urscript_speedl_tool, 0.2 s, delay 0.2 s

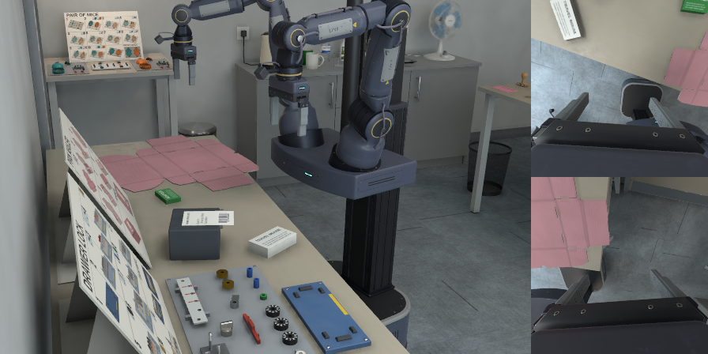R -286 461 2199, 0 100 0, -55 0 84, 110. L 60 436 1520, 0 100 0, -55 0 84, 110. Base. Camera 659, 0 35 93, 100 -1 0

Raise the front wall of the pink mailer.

speedl(in_tool([0.003, 0.002, 0.002, 0.00, 0.00, 0.00]), a=5) # right
rq_move(0) # right
speedl(in_tool([0.003, 0.002, 0.000, 0.00, 0.00, 0.00]), a=5) # left
rq_move(0) # left
set_base([0.025, -0.098, -0.08])
